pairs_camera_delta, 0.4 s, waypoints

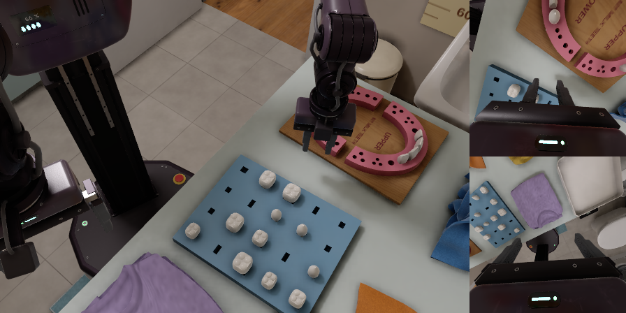R -218 108 537, 2 57 82, -87 41 -27, 110. L 172 -21 908, 1 57 82, 99 13 -11, 36. Base. Camera 831, -1 -57 -82

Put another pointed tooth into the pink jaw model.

R: position x=-3 y=-1 z=+0 rotation rx=+0.0 ry=+0.0 rz=+0.1 | L: position x=-24 y=+88 z=-48 rotation rx=+0.4 ry=+8.2 rz=+12.3 | base forward=+0 left=+0 turn_left=+0.0
